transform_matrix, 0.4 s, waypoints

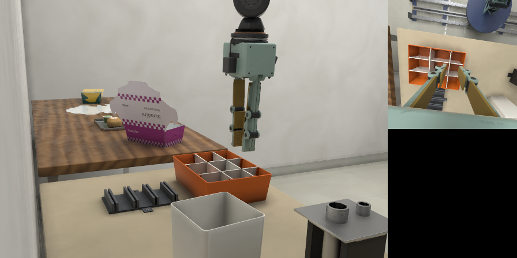R 546 -329 158, 1 -1 -100, 1 100 -1, 39. Camera 1046 491 396, -39 -89 -22, -92 40 1
matrix: -1.000 0.007 0.010 0.546 0.007 1.000 -0.010 -0.329 -0.011 -0.010 -1.000 0.158; gripper: 0.039

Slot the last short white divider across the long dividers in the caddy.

matrix: -1.000 0.007 0.006 0.520 0.007 1.000 -0.003 -0.313 -0.006 -0.003 -1.000 0.195; gripper: 0.060
